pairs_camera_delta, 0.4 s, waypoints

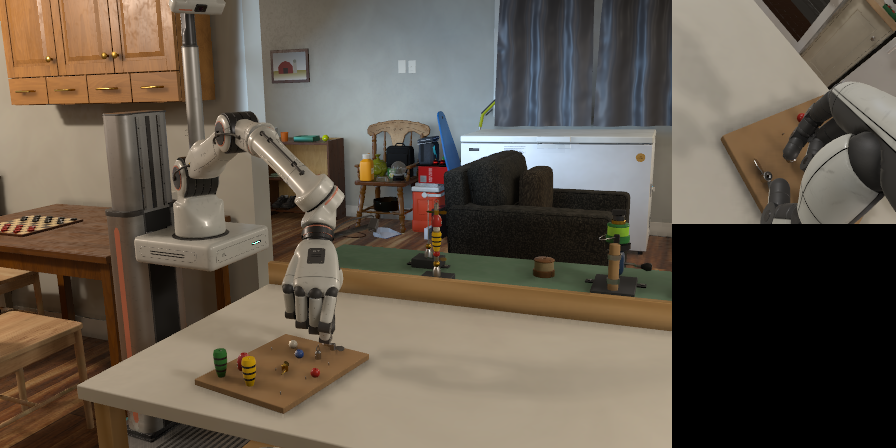R -17 226 1332, 3 98 21, -8 21 -97, 13, tips 25 42 155, 24 91 156, 9 61 105, -14 57 94, -31 56 84. Base. Camera 535, -3 -98 -21

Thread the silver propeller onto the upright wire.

position x=+6 y=+17 z=+4 grip=-4 thumb thumb_x=+0 thumb_y=+3 thumb_z=+0 index index_x=+0 index_y=-3 index_z=+0 middle middle_x=+0 middle_y=+0 middle_z=-1 ring ring_x=+0 ring_y=-1 ring_z=-2 little little_x=+1 little_y=+0 little_z=-1 | base forward=+0 left=+0 turn_left=+0.0
